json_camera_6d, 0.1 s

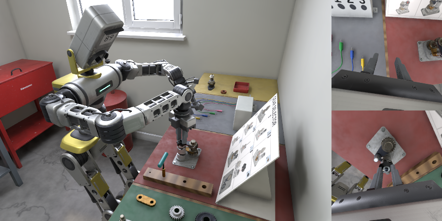R 67 119 935, 3 87 50, 63 37 -68, 23. L 147 -1 1152, 46 88 13, -59 41 -69, 46. Camera 680, -3 -87 -50
{"right": {"position": [0.067, 0.119, 0.935], "rotation": [0.778, -0.331, 0.534, 0.627, 0.373, -0.683], "gripper": 0.023}, "left": {"position": [0.147, -0.001, 1.152], "rotation": [0.661, -0.245, -0.709, -0.590, 0.413, -0.693], "gripper": 0.046}}

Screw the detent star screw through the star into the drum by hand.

{"right": {"position": [0.067, 0.119, 0.935], "rotation": [0.372, -0.469, 0.801, 0.928, 0.164, -0.335], "gripper": 0.023}, "left": {"position": [0.147, -0.001, 1.152], "rotation": [0.661, -0.245, -0.709, -0.590, 0.413, -0.693], "gripper": 0.046}}
